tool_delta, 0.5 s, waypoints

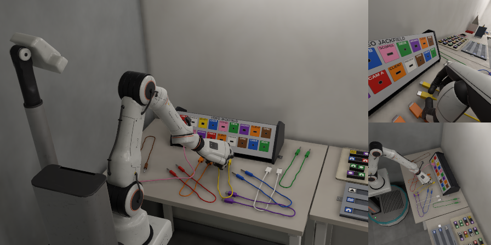R 73 1157 1656, 4 91 42, 100 -2 -7, 2, tips 24 49 154, 26 81 157, 9 64 90, -14 59 80, -31 59 73. Base. Camera 1178, -3 50 87, 100 7 0

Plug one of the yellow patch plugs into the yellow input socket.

R569426440482487513498t503517493i503484491m500500499r500502499l501500500 B500500500
